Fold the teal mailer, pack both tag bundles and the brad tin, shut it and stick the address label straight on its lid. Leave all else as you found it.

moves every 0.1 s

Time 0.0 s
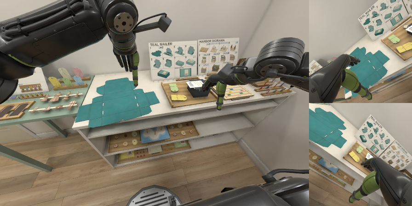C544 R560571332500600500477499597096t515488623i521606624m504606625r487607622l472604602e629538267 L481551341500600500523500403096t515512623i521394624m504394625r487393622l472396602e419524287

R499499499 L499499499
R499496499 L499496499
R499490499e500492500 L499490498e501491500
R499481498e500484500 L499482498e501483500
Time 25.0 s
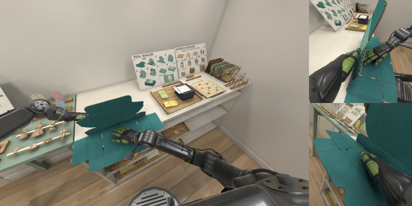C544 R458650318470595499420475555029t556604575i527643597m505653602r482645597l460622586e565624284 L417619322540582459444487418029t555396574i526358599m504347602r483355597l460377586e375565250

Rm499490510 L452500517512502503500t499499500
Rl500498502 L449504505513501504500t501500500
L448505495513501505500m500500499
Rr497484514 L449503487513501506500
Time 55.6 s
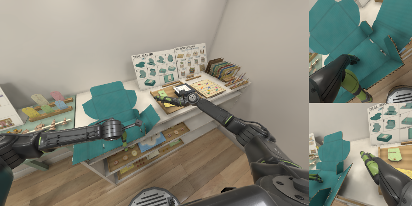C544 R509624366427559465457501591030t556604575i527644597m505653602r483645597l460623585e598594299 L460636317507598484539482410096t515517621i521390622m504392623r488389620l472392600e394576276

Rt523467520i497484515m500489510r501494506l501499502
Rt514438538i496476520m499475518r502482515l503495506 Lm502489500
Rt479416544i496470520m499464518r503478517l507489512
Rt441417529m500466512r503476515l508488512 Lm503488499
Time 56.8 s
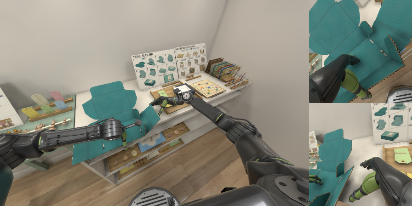C544 R500626369430558459452504588096t515490624i521600626m504603625r488604622l472603603e587596305 L459636317507598484539482410096t515508623i521395624m503394623r488391620l472393600e394575275

R455510515496492498500t500507502i500499500 Lt501474502i500512502m501506502r500505501l500504503
R459509510496493498500t500501500i500503499 L498508498t501476502i500510502
R466504502497494498500t500507501i500503499m500499500e462491515 Lt501487501i500513502m501512502r500504501l500504502
R472501494498496498500t500513502i500499500m500497500e476494508 Lt501494500i500512501m501514502r500515500l501511505
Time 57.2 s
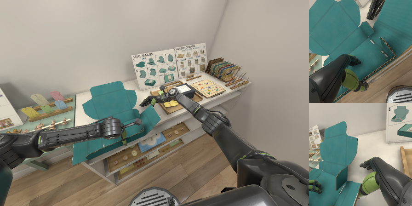C544 R484630372437557448443511581089t515495625i521597627m504602625r488602622l472601604e566594313 L459636318508598483539482410069t515486626i521404626m504399624r488396621l472398603e394575275

R475499490498497499500t500497500i500505499m499500500l500499501e483496504 Lt500501500i500509501m501511502r500516500l501512505
R476498488498497499500t501492498m500501500 Lt500503500m500507501r500513500l501510504
R477498488498497499500t501489498l501500500 Lt500504499i500509500m500504500r500507500l500507502
R479498488498497500500t502494499l500501500 Lt500503499i500508500m500503500
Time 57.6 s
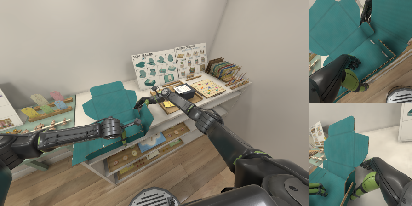C544 R473630367440556443439514578094t514492624i521600626m504601625r488602622l472601604e559593314 L459636318508598483539482410067t515489625i521404625m504411625r488413622l473411609e394575274

R489498488499498502500 L500508495t500507500i500505501m500498500r500497501l500498499
R498497486500500503500t502501500i500503499 L500508496t500508500i500504501m500496500r500494500l500494499
R504497485501501504500t501509502i501500500m500498500 L500508497t500515499i500497501m500487500r500487500l500487496
R505497484501501504500t501514503i500497501m500497500 L499509498t500509499i500499501m500492500r500491499l500495498
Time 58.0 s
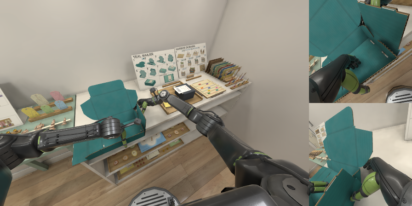C544 R471629362439554442437512577093t514492624i521600626m504601625r488602622l472601604e562595312 L459636318508598483538481410078t515499625i520404625m504409625r488407622l472405607e394575274

R504498485500501504500t501509502 L498509499t500508499i501497500m500491500r500494500l500496498
R503498486500501504500t502502501i500500499m500499500 L497510500t500501500i501500500m500495500r500501500l499500500
R503498486500501504500t502497500m500501500 L497510500t500499500l499498499
R503498487499501504500t502495499i500503499 L497510500t500498501m500499501r500505500l500502501
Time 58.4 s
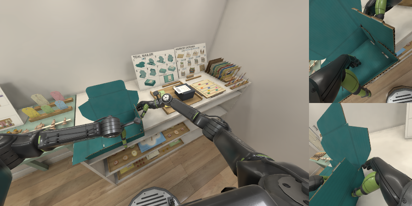C544 R473628357435550443438508578083t513500626i520596627m504599625r488602622l472601604e569599309 L459636319508598483538481409085t515506624i520407626m504406625r488403622l472405607e394575275

R503498487497501504500t502497499m500499500r500494500l500495503 L497511500t501484502i501505500m500504500r500508500l500504502
R503498488496501504500t502497499m500499500 L497511500t501468501i500512500m500508500
R503498488495501503500i501503499 Lt502460498i500515500m500509499
R503497489495501503500 L499510496t501477499i500509501m500504500
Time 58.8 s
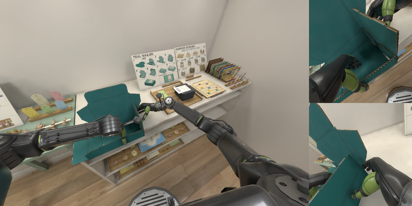C544 R475627352432544442439509578087t513496625i520599626m504599625r488596622l472597606e574602306 L458636320509598484538481409060t515488626i520412625m504414625r488411622l472409609e394575275

R501498492496500502500t502499500m500501500r500499500 Lt501487498i501510500m500504500r500506500l500506501
Rt503499500 Lt501495499i501508500m500501501
Rr500499500 Lt501499499i501505500m500499500
R499499497500500500500t503499500i500501500 Lt500501500i501502500
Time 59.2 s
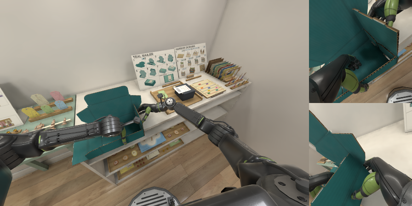C544 R475627351431541440439510578090t512495624i521601626m504599625r488597621l472596606e574603305 L458636320508598484538482409059t515489625i520413625m504417625r488416622l472415610e394575275

Lt500501500i501500500m500498500
R499499497499500500500 Lt500502501i501499501m500498501l500499500
R498498499495500498500 Lt500503500i501498501m500496501r500497500l500497499
R497495501490501497500 Lt500505500i501494501m500493501r500492500l500492498
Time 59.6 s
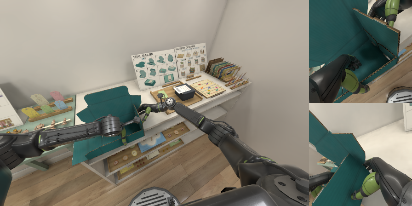C544 R476627351431540440439512578091t512495624i521602625m504600625r487598621l472596606e574602305 L458636320508598484538482410065t515494625i520414625m504415625r488416622l472414610e394575274

R497494502485501496500 Lt500506499i501492500m500490500r500489500l500490497
R497493503482501495500e492487512 Lt500506499i501491500m500490500
R496492504481501495500r500498501 Lt500505500i501490500m500490500
R496492503482503495500 Li501489500m500490500
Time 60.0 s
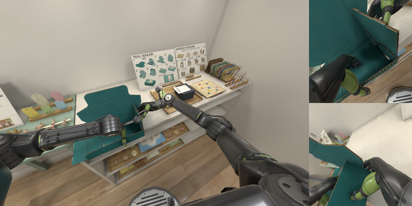C544 R475624352432530433441532574092t513494624i521601626m504600625r487601621l472596606e571598310 L458636320508598483538481410075t515501624i520412625m504411625r488405622l472404607e394575275

R495494499489508494500r501497501 Li501488499m500490500
R493496495496513493500r501497501l500502499 Li501487499m500491501
R493498493503515495500t502500501m500501500r501499501l500505498 Lt501499500i502485498
R493500492509515498500t502501501m500499500r500497501l501500500 Lt501498500i502484498
